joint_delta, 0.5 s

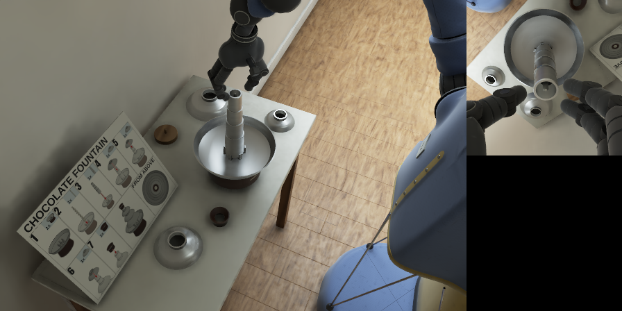R joints 149 14 -121 109 -66 42 139, 656 -10 354, 12 -11 -99, 78 63 2, 46, tips 0 -35 176, 15 34 178, -15 34 178. Torso joints 458. Base. Camera 383 846 1169, 20 -60 -77, -95 -32 1

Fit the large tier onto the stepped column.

R485541441475497485415517t500491500i500508500m500508500 B500500500
